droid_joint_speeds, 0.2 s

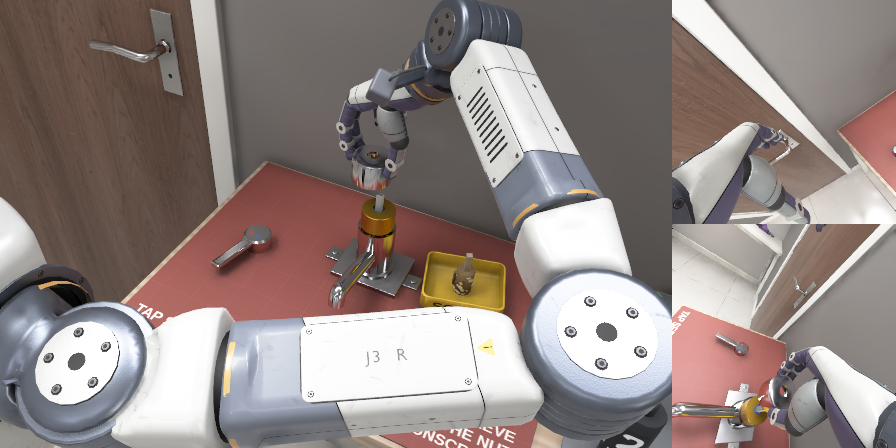R joints 109 66 -90 103 120 -72 -30, 497 -246 1040, 1 0 -100, 37 93 0, 44, tips 15 17 124, 25 76 125, 5 76 125, -11 43 56, -22 42 51. L joints 129 41 -78 107 95 -102 67, 451 141 1217, 0 0 -100, -100 0 0, 96, tips 15 12 123, 21 -106 124, 4 -106 125, -13 -107 122, -28 -104 102. Torso joints 598. Camera -84 -478 1487, 67 32 -67, 45 -89 3

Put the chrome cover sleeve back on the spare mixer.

[-0.07, 0.15, 0.06, 0.03, 0.02, -0.06, -0.15, 0.69, 0.000, 0.000, 0.000, 0.000, 0.000, 0.000, 0.000, 0.000, 0.000, 0.000, 0.000, 0.000, 0.000, 0.000, 0.000, 0.00, 0.00, 0.00, 0.01, 0.00, 0.00, 0.00, 0.00, 0.000, 0.000, 0.000, 0.000, 0.000, 0.000, 0.000, 0.000, 0.000, 0.000, 0.000, 0.000, 0.000, 0.000, 0.000, 0.000]
